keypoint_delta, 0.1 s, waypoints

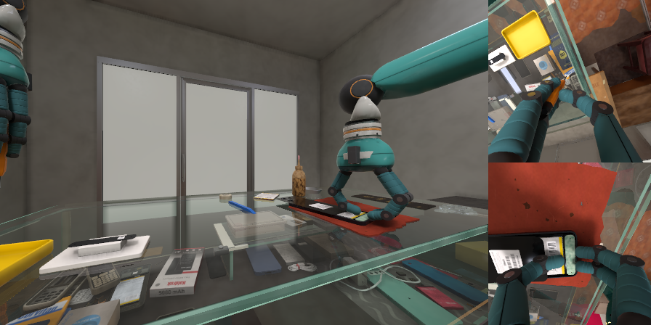R 229 104 308, 2 100 -4, 57 -4 -82, 14, tips 0 -16 129, 12 15 131, -12 15 131. L -393 -31 254, 7 100 -4, -99 7 13, 0, tips 0 -7 136, 12 -22 156, -12 -15 155. Base. Head -22 0. Camera 112, 0 0 100, 100 0 0

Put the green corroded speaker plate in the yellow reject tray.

R501501499502500496494501507t500504501i500496500m500496500 L500500500501500501501500501t500499499i499504499m500501500 B500500500 E500497
